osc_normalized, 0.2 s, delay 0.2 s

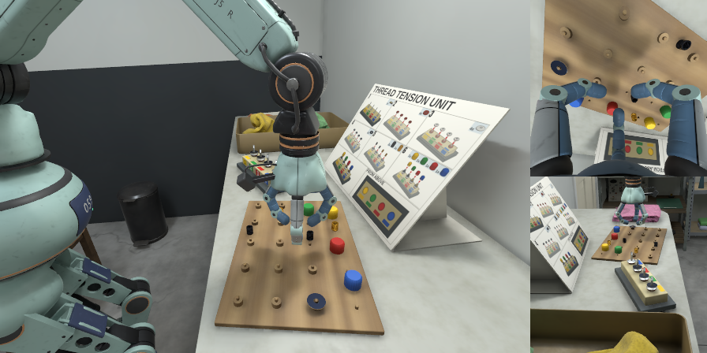R 442 -363 833, 0 1 -100, 57 82 1, 38, tips 0 -27 133, 24 13 132, -23 14 133. Camera 237 -686 1118, 37 83 -43, 90 -43 -5

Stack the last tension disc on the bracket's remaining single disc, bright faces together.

[-0.067, -0.222, -0.070, -0.001, 0.000, -0.026, 0.46, 0.000, 0.000, 0.000, 0.000, 0.000, 0.000, 0.000, 0.000, 0.000]
